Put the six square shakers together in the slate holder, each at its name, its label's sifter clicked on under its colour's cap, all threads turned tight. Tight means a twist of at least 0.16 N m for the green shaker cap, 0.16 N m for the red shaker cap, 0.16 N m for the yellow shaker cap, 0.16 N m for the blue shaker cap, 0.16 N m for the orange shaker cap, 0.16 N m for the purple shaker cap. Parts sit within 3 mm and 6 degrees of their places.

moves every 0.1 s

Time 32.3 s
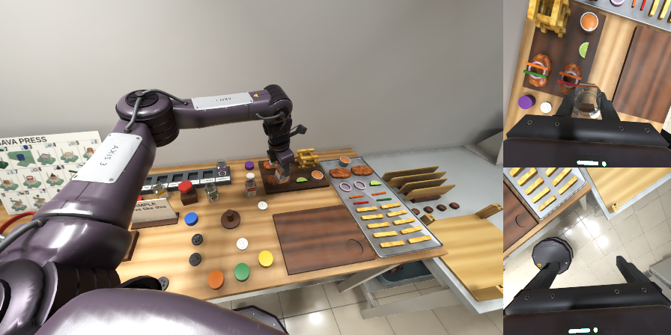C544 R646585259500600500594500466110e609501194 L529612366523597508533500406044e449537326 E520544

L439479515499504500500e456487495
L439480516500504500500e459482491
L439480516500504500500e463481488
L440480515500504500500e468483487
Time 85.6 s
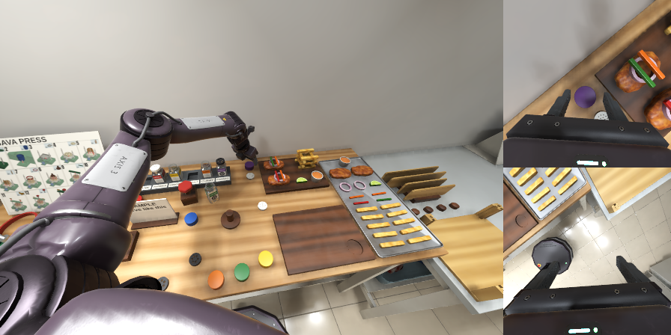C544 R646585258500600500594500466110e609501193 L499639407523592532581500441062e442547327 E520544

hold
hold
hold
L498510499
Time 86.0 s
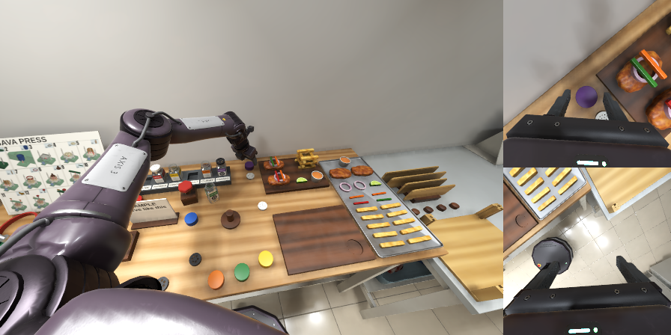C544 R646585258500600500594500466110e609501193 L498640408523592532581500441062e442547327 E520544

L497520500
L498520500
L499513499
L499507498
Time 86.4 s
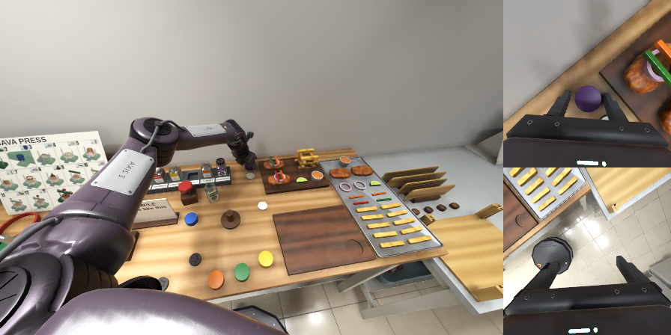C544 R646585258500600500594500466110e609501193 L498648408523592531581500441062e444552327 E520544

hold
hold
hold
L499499499500500500482
hold
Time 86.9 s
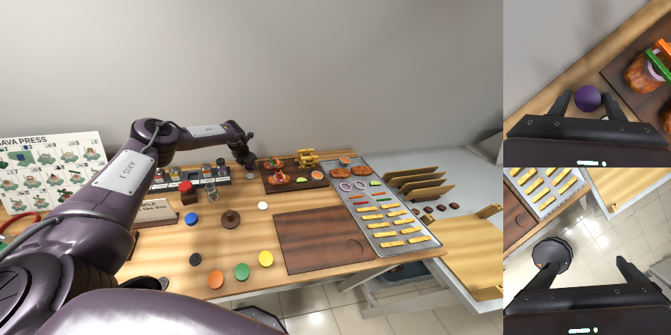C544 R646585258500600500594500466110e609501193 L498648408523592532581500441062e444552327 E520544

hold
L498499499
hold
hold
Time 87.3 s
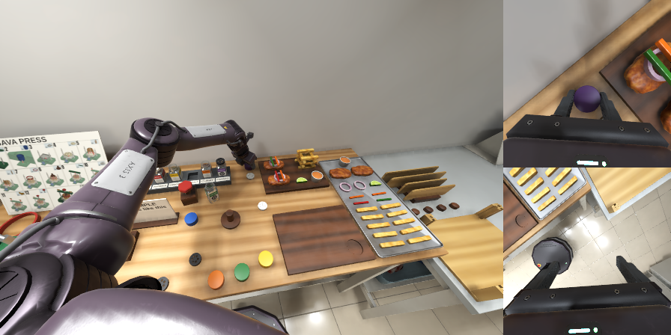C544 R646585258500600500594500466110e609501193 L498648408523592532581500441047e444552327 E520544

L499497499500499500500
L498486499500497500495
L496472498500494500500
L490457496500485500500e488475499
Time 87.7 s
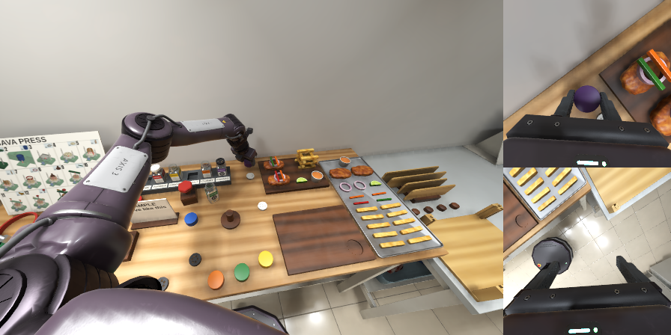C544 R646585258500600500594500466110e609501193 L497640407520592533585500447047e442549327 E520544

L483449492500477500500e484472497
L472451487500472500500e477475494
L462460481499470500500e473481492
L454472477499471500500e471487491
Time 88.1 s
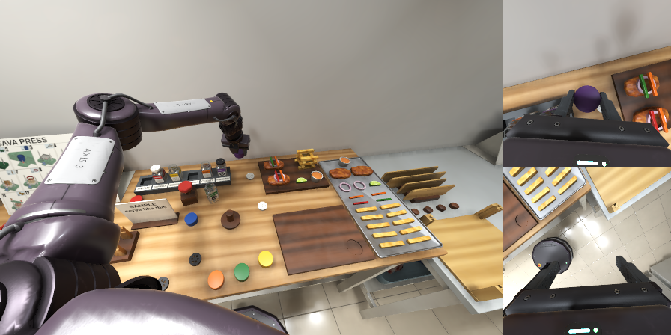C544 R646586258500600500594500466110e609501194 L484620401506592539599500487047e430538324 E520544

L451485475499474500500e469493489
L457493477500479500500
L465497481500485500500
L477502487499492500500
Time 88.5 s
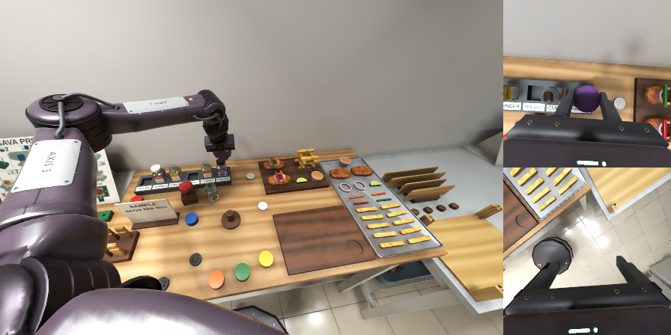C544 R646586259500600500594500466110e610501194 L467617392495592539599499515047e417536319 E520544

L487504492
L494504496
hold
hold
L499499499
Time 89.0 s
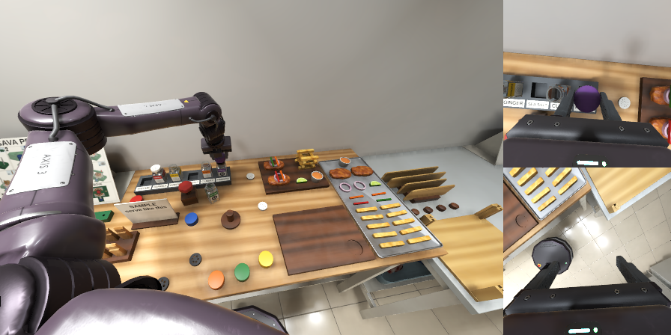C544 R646586259500600500594500466110e609501194 L465619391494592538599500516047e415537318 E520544

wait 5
L500499499
hold
hold
hold
L499503499
L500507498
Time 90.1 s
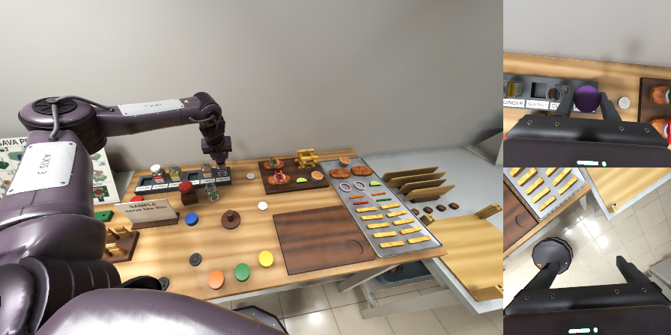C544 R646586259500600500594500466110e609501194 L465619391494592538599500516047e415537318 E520544

L500509498
L499511499
L499512499500500500500
L499515499
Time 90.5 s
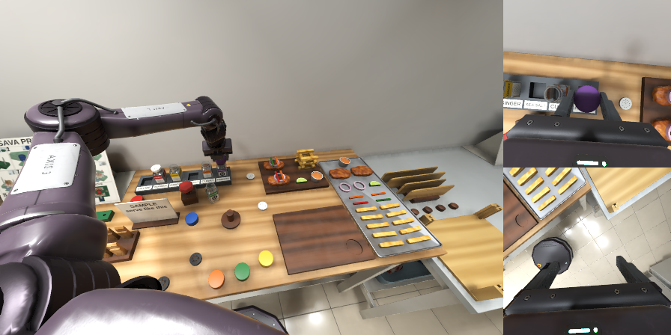C544 R646586259500600500594500466110e609501195 L466621392493592540599500516047e415538319 E520544

L498515499
hold
L498511499
hold
